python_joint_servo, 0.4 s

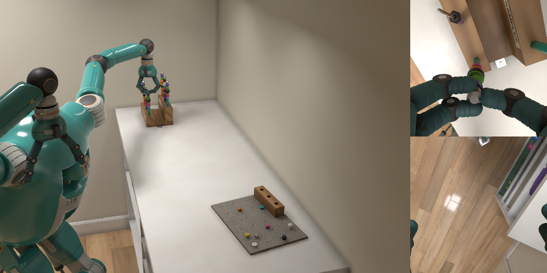R joints 169 100 -91 121 140 -115 4, 279 -285 1166, -1 0 -100, 47 88 0, 126, tips 0 -75 146, 12 74 147, -12 74 147. L joints 112 142 -102 57 -74 94 -55, 70 797 968, 0 0 -100, 99 13 0, 0, tips 0 10 129, 12 -10 131, -12 -3 128. Torso joints 394. Base. Camera 972 -1208 1772, -26 86 -43, 96 29 0
right.servo_j([2.956, 1.743, -1.585, 2.118, 2.440, -2.015, 0.067])
right.gripper.move(0.126)
right.move_thumb(0.000, -0.075, 0.146)
right.move_index(0.012, 0.074, 0.147)
right.move_middle(-0.012, 0.074, 0.147)
left.servo_j([1.961, 2.484, -1.779, 0.988, -1.295, 1.632, -0.962])
left.gripper.move(0.000)
left.move_thumb(0.000, 0.010, 0.129)
left.move_index(0.012, -0.010, 0.131)
left.move_middle(-0.012, -0.003, 0.128)
torso.move(0.394)
base.move(0.000, 0.000, 0.000)

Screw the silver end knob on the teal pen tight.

right.servo_j([2.956, 1.742, -1.585, 2.117, 2.440, -2.015, 0.068])
left.servo_j([2.004, 2.506, -1.762, 1.016, -1.347, 1.654, -1.879])
left.move_thumb(0.000, 0.005, 0.125)
left.move_index(0.012, -0.002, 0.127)
